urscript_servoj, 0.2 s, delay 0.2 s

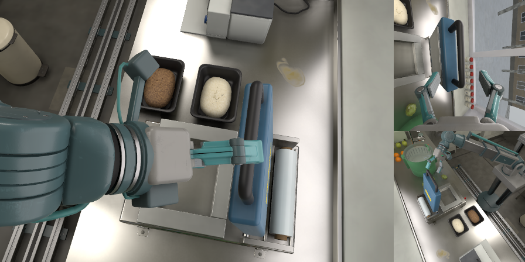R joints 16 114 111 156 33 -75 68, 845 -110 465, 70 34 -63, 67 0 74, 82. Torso joints 687. Camera 821 -218 812, -5 36 -93, 98 18 2
servoj([0.2862, 1.9980, 0.111, 0.156, 0.5716, -1.3036, 1.1831])
rq_move(38)
set_torso([0.687])

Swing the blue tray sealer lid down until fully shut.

servoj([0.2448, 1.9506, 0.121, 0.166, 0.5532, -1.2441, 1.1903])
rq_move(153)
